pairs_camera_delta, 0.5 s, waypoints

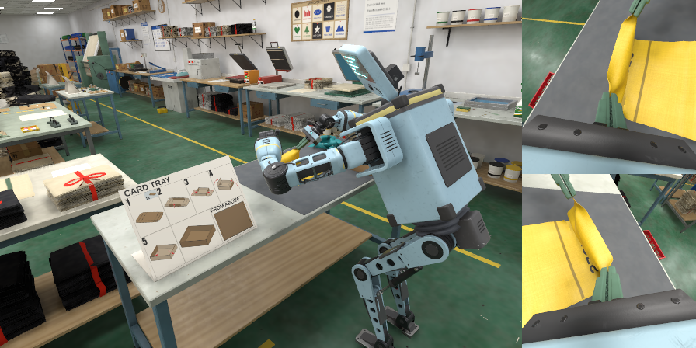R 212 -149 1764, -71 67 20, -47 -67 57, 2. L 67 -80 1626, 18 40 90, 76 52 -38, 2. Base. Camera 1474, -5 -92 -40

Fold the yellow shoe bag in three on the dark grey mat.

R: position x=-44 y=+32 z=+62 rotation rx=-14.2 ry=+21.3 rz=+1.4 grip=-1 | L: position x=-43 y=+31 z=+66 rotation rx=-21.1 ry=-21.6 rz=-19.4 grip=-2 | base forward=+0 left=+0 turn_left=+0.0
